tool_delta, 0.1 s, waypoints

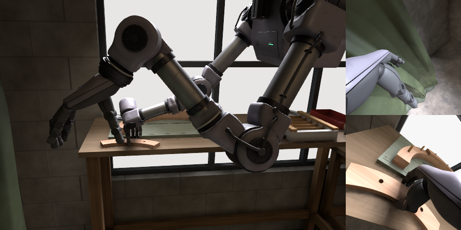R -203 494 1204, 0 100 0, -1 0 100, 43, tips 15 17 124, 23 75 125, 5 75 125, -13 74 122, -33 69 109. L -164 202 504, 0 100 0, 100 0 1, 96, tips 15 12 123, 26 -105 124, 5 -106 125, -16 -106 122, -40 -102 103. Base. Camera 493, 0 29 96, 100 -1 0

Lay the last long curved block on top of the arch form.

R500500487500500500485t500511498i500493500m500495499r500498500l500500500 B500501500
